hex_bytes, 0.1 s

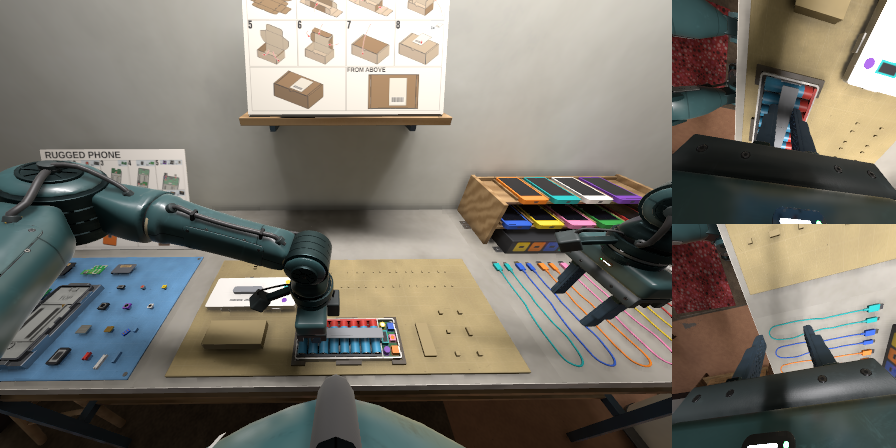R 424 355 227, 0 100 0, -1 0 100, 53. L -39 443 223, 0 100 0, -1 0 100, 19. Base. Head 0 38. Camera 495, 0 61 79, 100 0 0

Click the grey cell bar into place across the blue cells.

80080080080080080084380D7FF8218007F17F2ECE800800800800800
